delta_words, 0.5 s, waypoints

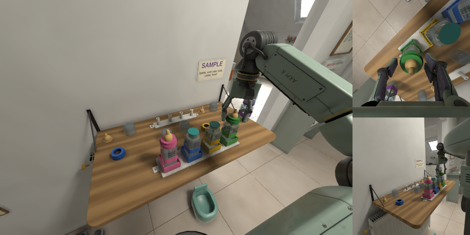R 233 267 391, 1 100 0, -96 1 27, 66. Base. Camera 406, 0 57 82, 100 0 0

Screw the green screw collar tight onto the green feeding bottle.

R away 1 ccw 6 close 7 B500500500
